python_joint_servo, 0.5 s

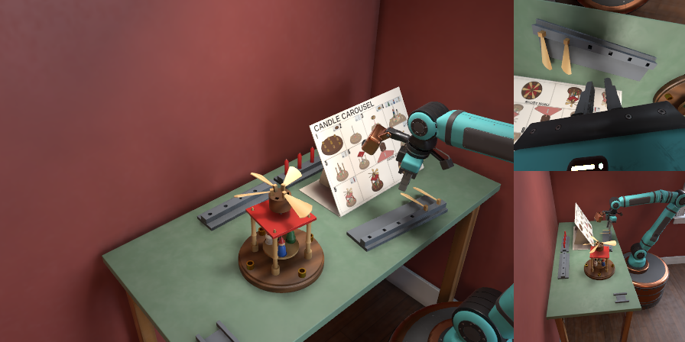R joints 2 -32 128 -1 73 -20, 376 -18 154, 19 -3 -98, -29 95 -8, 20. Camera -178 1022 961, 63 -55 -56, -68 -74 -4
arm.servo_j([0.043, -0.559, 2.239, -0.021, 1.270, -0.345])
arm.gripper.move(0.020)

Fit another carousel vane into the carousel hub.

arm.servo_j([0.385, -0.619, 2.410, 0.053, 1.047, -0.210])
arm.gripper.move(0.023)
